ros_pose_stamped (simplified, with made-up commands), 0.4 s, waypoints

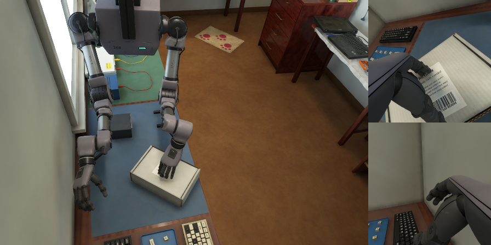R 784 -94 991, 58 47 -67, 81 -44 39, 69, tips 15 5 125, 24 89 126, 5 89 126, -15 89 121, -37 90 109. L 549 179 873, -21 4 -98, -81 55 20, 96, tips 16 12 123, 26 -104 125, 5 -110 125, -16 -106 122, -39 -101 104. Base. Camera 1270 128 1989, -66 10 -75, 7 100 7
right_pose: {position: {x: 0.7843, y: -0.0941, z: 0.9913}, orientation: {x: -0.745, y: -0.529, z: -0.406, w: 0.026}}
right_gripper: {position: 0.0694}
right_thumb: {thumb_x: 0.0153, thumb_y: 0.0047, thumb_z: 0.1249}
right_index: {index_x: 0.0243, index_y: 0.0890, index_z: 0.1259}
right_middle: {middle_x: 0.0050, middle_y: 0.0892, middle_z: 0.1256}
right_ring: {ring_x: -0.0146, ring_y: 0.0893, ring_z: 0.1215}
right_little: {little_x: -0.0370, little_y: 0.0897, little_z: 0.1088}
left_pose: {position: {x: 0.5490, y: 0.1793, z: 0.8726}, orientation: {x: 0.469, y: -0.877, z: -0.069, w: 0.082}}
left_gripper: {position: 0.0960}
left_thumb: {thumb_x: 0.0156, thumb_y: 0.0122, thumb_z: 0.1227}
left_index: {index_x: 0.0258, index_y: -0.1044, index_z: 0.1248}
left_middle: {middle_x: 0.0050, middle_y: -0.1099, middle_z: 0.1250}
left_ring: {ring_x: -0.0161, ring_y: -0.1061, ring_z: 0.1221}
left_little: {little_x: -0.0395, little_y: -0.1008, little_z: 0.1039}
base: {forward: 0.0000, left: 0.0000, turn_left: 0.000}

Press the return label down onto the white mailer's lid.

right_pose: {position: {x: 0.7837, y: -0.0950, z: 0.9914}, orientation: {x: -0.745, y: -0.529, z: -0.406, w: 0.027}}
right_gripper: {position: 0.0695}
right_thumb: {thumb_x: 0.0154, thumb_y: 0.0050, thumb_z: 0.1249}
right_index: {index_x: 0.0248, index_y: 0.0885, index_z: 0.1259}
right_middle: {middle_x: 0.0050, middle_y: 0.0891, middle_z: 0.1256}
right_ring: {ring_x: -0.0142, ring_y: 0.0888, ring_z: 0.1216}
right_little: {little_x: -0.0371, little_y: 0.0900, little_z: 0.1085}
left_pose: {position: {x: 0.5525, y: 0.1716, z: 0.8803}, orientation: {x: 0.468, y: -0.877, z: -0.073, w: 0.087}}
left_gripper: {position: 0.0957}
left_thumb: {thumb_x: 0.0152, thumb_y: 0.0133, thumb_z: 0.1233}
left_index: {index_x: 0.0261, index_y: -0.1061, index_z: 0.1247}
left_middle: {middle_x: 0.0050, middle_y: -0.1086, middle_z: 0.1248}
left_ring: {ring_x: -0.0163, ring_y: -0.1061, ring_z: 0.1221}
left_little: {little_x: -0.0396, little_y: -0.1014, little_z: 0.1037}
base: {forward: 0.0001, left: -0.0004, turn_left: 0.000}
